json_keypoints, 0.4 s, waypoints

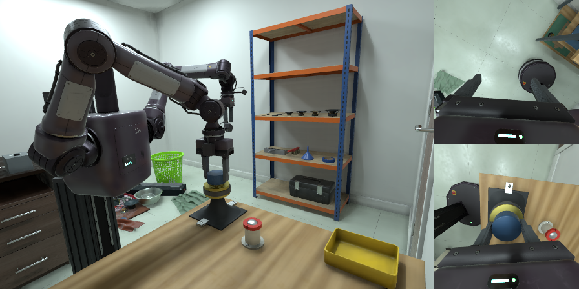R 441 -11 134, 0 0 -100, 97 -23 0, 59. L 373 488 251, 0 0 -100, 0 -100 0, 110. Base. Camera 643 -669 385, -28 94 -21, 96 27 -5
{"right": {"points": [440.7, -11.0, 253.7, 402.8, -2.0, 133.6, 479.2, -20.4, 133.8]}, "left": {"points": [373.4, 488.3, 371.1, 373.0, 423.0, 251.2, 373.1, 553.0, 251.0]}, "base": [0.0, 0.0, 0.000]}

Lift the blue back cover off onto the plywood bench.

{"right": {"points": [440.4, -12.0, 256.4, 412.9, -30.6, 136.4, 467.9, 6.8, 136.4]}, "left": {"points": [372.6, 488.1, 371.2, 372.4, 423.0, 251.3, 372.4, 553.0, 251.2]}, "base": [-0.2, -0.1, -0.001]}
